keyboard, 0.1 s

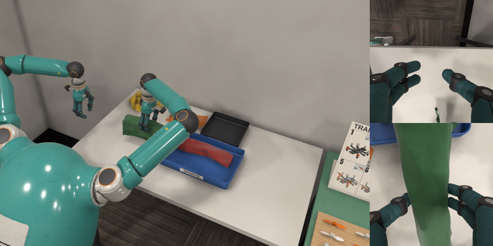R -109 1036 1229, 0 100 0, -48 0 -88, 46, tips 0 -34 145, 12 29 147, -12 29 147. L -409 1027 1302, 4 100 8, 45 -9 89, 32, tips 0 25 146, 12 -24 147, -12 -24 147. Base. Camera 1163, 3 64 77, 100 -5 0

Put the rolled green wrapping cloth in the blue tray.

R> d9 s3 x15
